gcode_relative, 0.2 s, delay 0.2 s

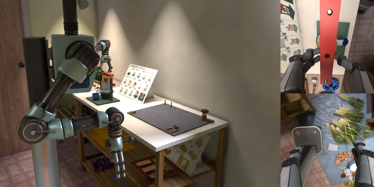R 185 -260 825, 0 -6 -100, 1 -100 6, 126, tips 0 -75 146, 12 74 147, -12 74 147. L 368 778 1056, 0 0 -100, -97 -24 1, 30, tips 0 24 145, 12 -23 146, -12 -23 146. Base. Camera -42 -1180 1426, 33 90 -27, 94 -34 1

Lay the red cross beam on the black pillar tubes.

T1 G91 G1 X-0.4 Y-0.3 Z0.0
T2 G91 G1 X-0.5 Y-0.2 Z-2.8 A0.1 B-0.2 C0.0 S15.1
